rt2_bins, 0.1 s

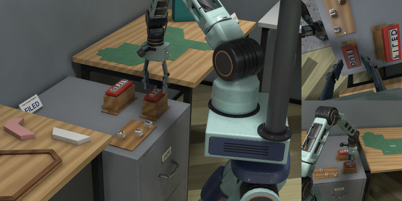R 339 -459 828, 0 0 -100, 96 -29 0, 68. Base. Camera 40 1317 1694, 16 -87 -46, -98 -18 0

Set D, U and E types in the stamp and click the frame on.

0 123 129 143 128 128 128 130 128 128 128
